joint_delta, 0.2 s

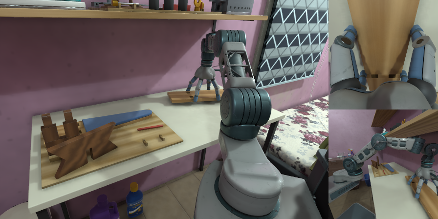R joints 80 -8 49 58 0 73 -145, 245 -643 35, 0 0 -100, 29 96 0, 160, tips 0 -91 158, 92 0 158, 0 92 158, -91 0 158. Torso joints 489. Base. Camera 173 399 447, 24 -86 -45, -96 -29 3

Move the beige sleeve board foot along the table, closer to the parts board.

R507491468550500482493490t500537506i439500504m500440504r559500504 B500500500
